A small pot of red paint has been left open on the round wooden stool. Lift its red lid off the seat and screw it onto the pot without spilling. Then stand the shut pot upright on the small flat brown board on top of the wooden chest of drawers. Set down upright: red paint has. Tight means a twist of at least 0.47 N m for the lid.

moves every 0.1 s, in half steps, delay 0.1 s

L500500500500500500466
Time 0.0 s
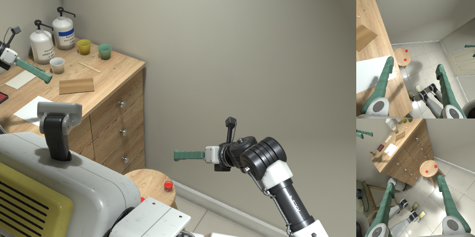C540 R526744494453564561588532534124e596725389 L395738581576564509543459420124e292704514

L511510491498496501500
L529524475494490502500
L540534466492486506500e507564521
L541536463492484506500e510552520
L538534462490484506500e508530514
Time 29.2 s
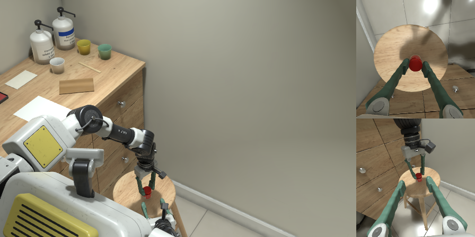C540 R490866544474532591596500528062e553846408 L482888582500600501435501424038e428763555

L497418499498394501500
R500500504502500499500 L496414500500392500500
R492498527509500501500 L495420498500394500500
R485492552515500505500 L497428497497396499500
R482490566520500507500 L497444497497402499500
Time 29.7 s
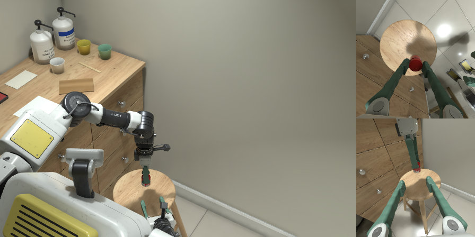C540 R489865550473526593596500528062e550848412 L481867582501600501528500404038e419755559

R483490572525500507500 L495454498498410501500e484484504
R479490574527500508500 L495460498498412501500e493484503
R477490579527500508500 L497464499500406500500e491492504
R477492579522500506500 L497472499500400500500e489504505
R480494571512500504500 L497486499498396501500e493514503
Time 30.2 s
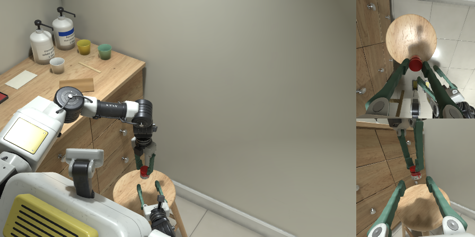C540 R483863571472502596596500528062e537850427 L480856581501600501592500461038e415753561

R484496561 L497496499498396501500e497520503
R486500549 L500500500500396500500
R489502537 L500502500500404500500
R495500519 L500500500500440500500
L499500498500478500500
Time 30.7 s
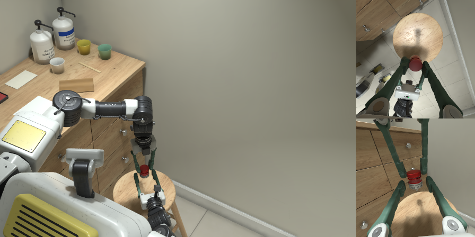C540 R480862582472500596596500528062e530848438 L480856581500600500591500542038e414758562

hold
L500500500
R500502500
hold
hold
R500500500500500500460
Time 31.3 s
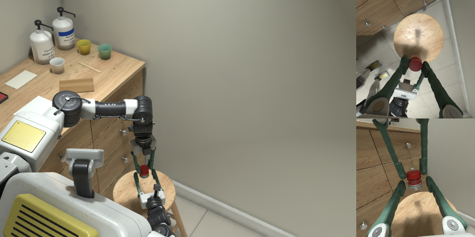C540 R480862582472500596596500528062e530848438 L480855581500600500590500544038e414758562

R500500500500500500460
R500500500500500500460
R500500500500500500460
R500500500500500500460
R500500500500502500490 L500500500
R500500500500502500490
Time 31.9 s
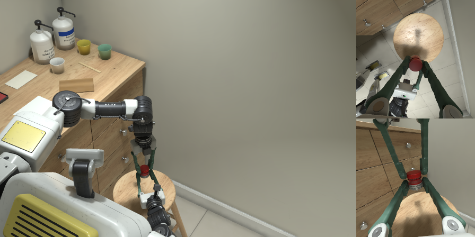C540 R480862582472500596596500528039e530848438 L480855581500600500590500544038e414758562

R500500500500500500490
L500500500500510500500e504488498
L500500500500538500500e508462494
L500500500501566502500e511454489
L500500500501578502500
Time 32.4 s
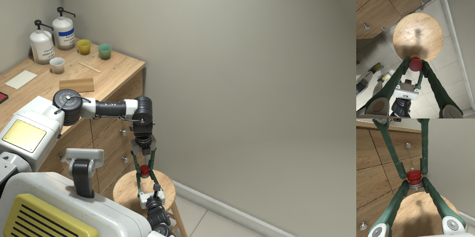C540 R480862582472500596596500528038e530848438 L480856581500600500597500526038e415752561

L500500500501580502500
R500500500 L498500501501580502500
L500500500501574502500
L500500500501558502500
L500500500503542501500
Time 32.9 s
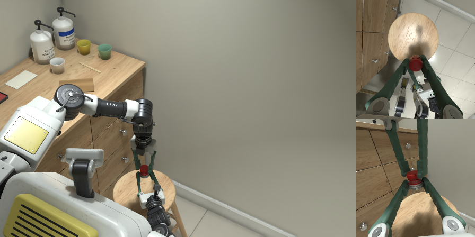C540 R480862582472500596596500528038e530848438 L480856581500600500590500456038e417748559

L498500501503536501500
L498500501500534500500
L498500501500534500500
L500500500501534502500
L500500500501534502500
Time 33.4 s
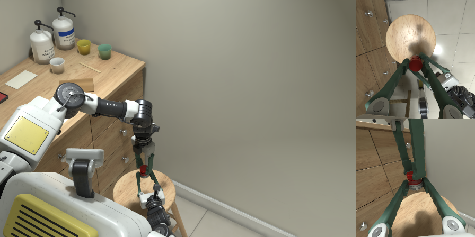C540 R480862582472500596596500528038e530848438 L480856581500600500570500429038e417745559

L500500500501534502500
L498500501500534500500
L498500501500532500500e497506503
L500500500501520502500
hold
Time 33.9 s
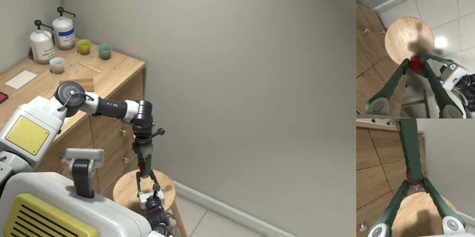C540 R480862582474500596596500526038e529849438 L480856581500600500548500412038e417746559

hold
L498500501502518499500
L498500501502532499500
L498500501501536502500
L500500500501536502500
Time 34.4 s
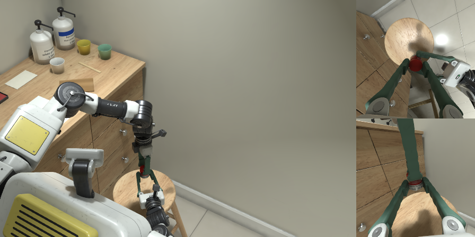C540 R480862583474500597597500526038e529849438 L480856581500600500536500407038e418745558

L500500500500526500500
hold
hold
L500500500501516502500
L500500500501524502500e499500498
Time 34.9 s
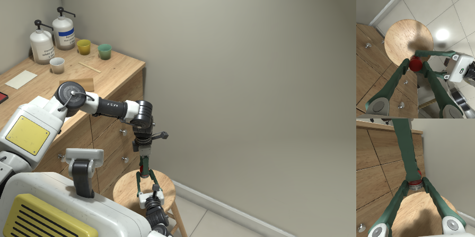C540 R480862583475500597597500525038e529849438 L480856581500600500524500403038e418744558

Re512496502 L498500501502528499500
L498500501500528500500e491512504
L501492502500520500500
hold
hold
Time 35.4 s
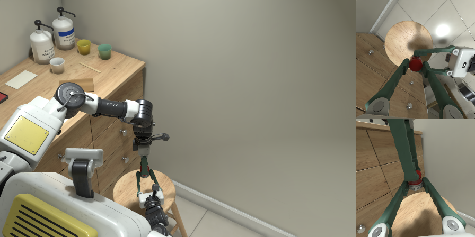C540 R480862582476500597597500524038e528849438 L480856581500600500510500400038e417746559

hold
L497498499500510500516
hold
hold
hold
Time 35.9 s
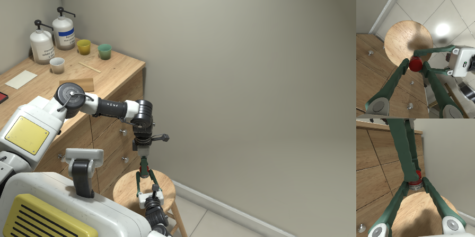C540 R480863582473500596596500527038e530848438 L480856581500600500507500400050e417746559

L500500500501502497500
L500500500502502484500
L501498502502502469500
L500498500502500462500
L502500499502500462500
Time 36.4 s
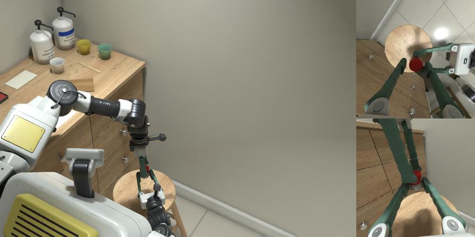C540 R480862582472500596596500528038e530848438 L480856581515599501505501400054e401747564

L502500499502500462500
L500500500500500463500
L498498501499500477500
hold
hold
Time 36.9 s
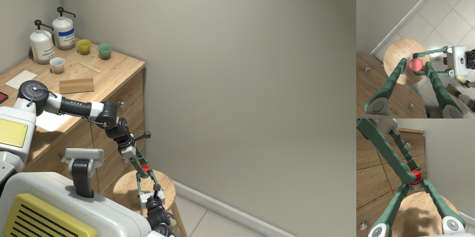C540 R480862582472500596596500528038e530848438 L480855581541591502506500400054e382752568

R500500500 L500502500500500500460
L500502500500500500460
L500500500500500500460
L500500500500500500460
L500500500500500500490
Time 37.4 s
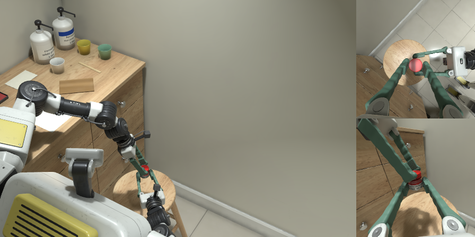C540 R480862582472500596596500528038e530848438 L480855581541591502506500400038e381752568

L500500500500500500490
L500500500500500500490
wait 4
R500500500500500500537
hold
hold
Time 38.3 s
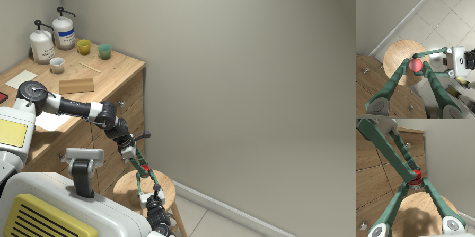C540 R480862582472500596596500528044e530848438 L480856581541591502506500400038e381753568

hold
hold
hold
R504500488 L495488504
R509500470 L489470509
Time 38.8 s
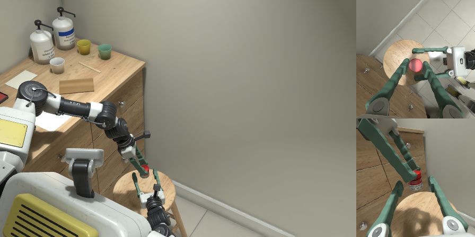C540 R480862582472500596596500528075e530848437 L480855582541591502506500400038e381752568

R515500448 L482448514500496500500
R518498429 L476430521500490500500e471454493
R522498419495500498500 L472414527500482500500
R525498416481500495500 L467406529500476500500
R525496420473500492500 L466402532498472501500
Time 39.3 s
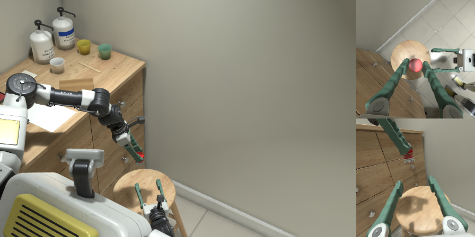C540 R485862563473507596596500528075e541851420 L473835588541591508518500402038e372741566

R521496426470500491500 L466404532498470501500
R518498434471498493500 L466404534501466502500e478466488
R518498445475498493500 L466404532501464502500e479460485
R512498462485500495500 L464404533500464500500e487448479
R506500482493500499500 L464404533500464500500
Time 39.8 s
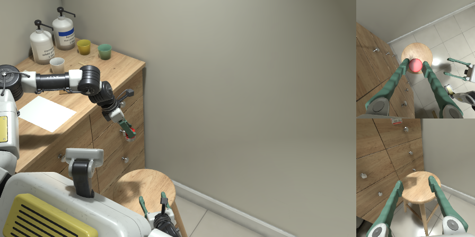C540 R490861546473531591596500528075e553846411 L463809596537591520547500412038e365729561

L463404535501464502500
L460410539499464503500
L452420546498462501500
L442430553500462500500
L432446561501464502500
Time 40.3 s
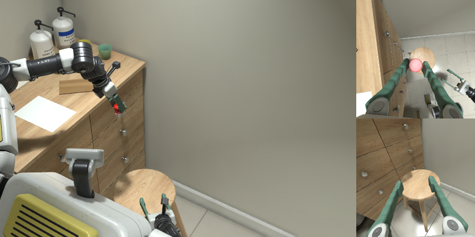C540 R490861546473531591596500528075e554846411 L451786608528591530575499433038e363719557

L426462566501464502500
L424478571503464501500
L420490573503464501500
L418498573501466502500
L418500573501466502500
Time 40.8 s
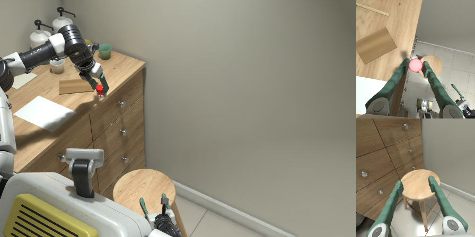C540 R490861546473531591596500528075e554846411 L430780627516591537592500461038e361719556

L418500573503468501500
L418500573503470501500e504500500
L423500569502476499500
L431498564503484501500
L440506553501492502500
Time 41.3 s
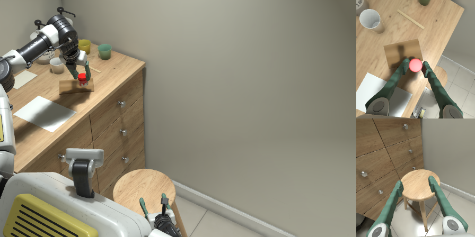C540 R490861546473531591596500528075e554846411 L409780646507591540599499484038e363720557

L453516543
L467526531
L482530519
L492524508
hold
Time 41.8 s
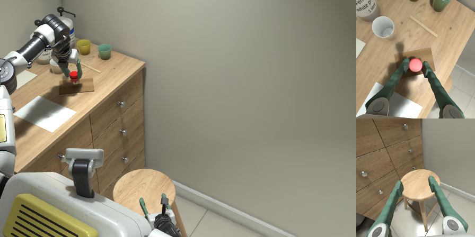C540 R490861546473531591596500528075e554846411 L401786653506591540599500486038e363724559

L502502499
hold
hold
hold
L499502498
L499506498
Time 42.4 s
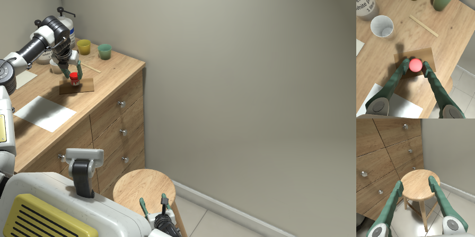C540 R490861546473531591596500528075e554846411 L401787653506591540599500486038e362724559

L500508500
L500510500
L500510500
L500510500
L500510500
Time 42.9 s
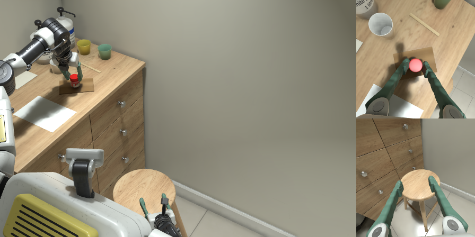C540 R490861546473531591596500528075e554846411 L401789653506591540599500486038e361725559

L500510500
L500510500
L500500500
hold
hold
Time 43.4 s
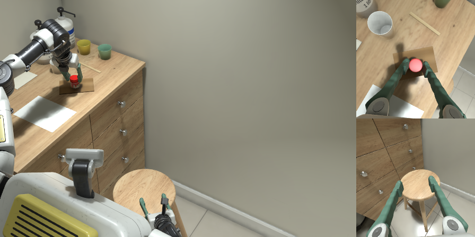C540 R490861546473531591596500528075e554846411 L401790653506591540599500485038e361726559

hold
hold
hold
L501500502500500500533
hold
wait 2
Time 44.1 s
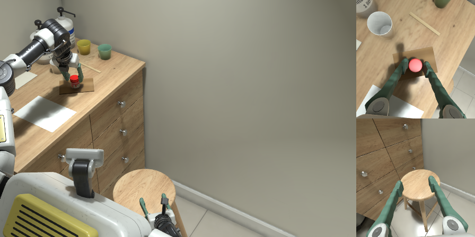C540 R490861546473531591596500528075e554846411 L401790653506591540599500485057e361726559

hold
hold
L501494497
L499478492
L502460484502500499500
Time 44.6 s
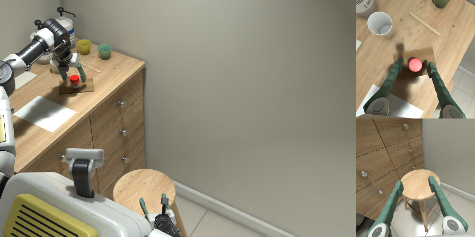C540 R490861546473531591596500528075e554846411 L401788652506591540599500486071e361725559

L511446476504500498500
L527442471508500499500
L544446471513500499500
L556452472514500498500
L556458474514500498500e496494495
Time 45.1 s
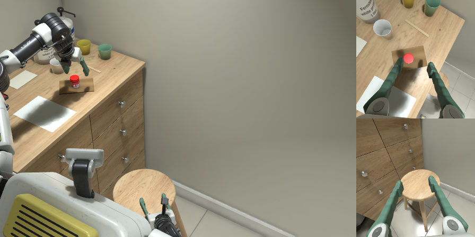C540 R490861546473531591596500528075e554846411 L409774645507587549599500486071e357719555

L551466477514500498500
L542474480510500498500
L531480487506500498500
L517490495
hold
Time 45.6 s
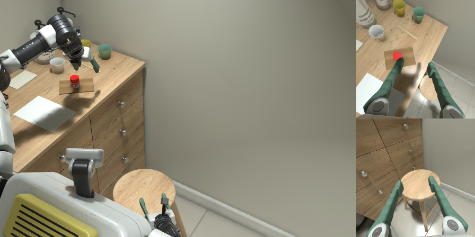C540 R490861546473531591596500528075e554846411 L419767641508582556599500486071e358718555

L500502500500500500500
hold
hold
hold
hold
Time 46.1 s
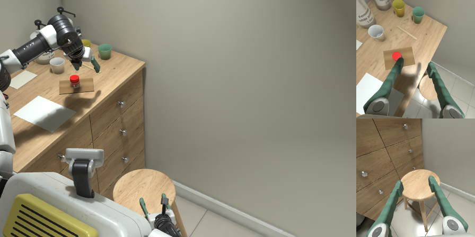C540 R490861546473531591596500528075e554846411 L419767641508582556599500486071e358718555

hold
hold
hold
hold
hold
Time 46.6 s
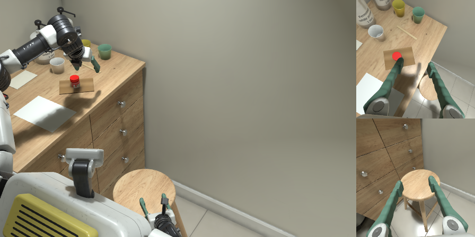C540 R490861546473531591596500528075e554845411 L419767641508582556599500486071e358718555

done
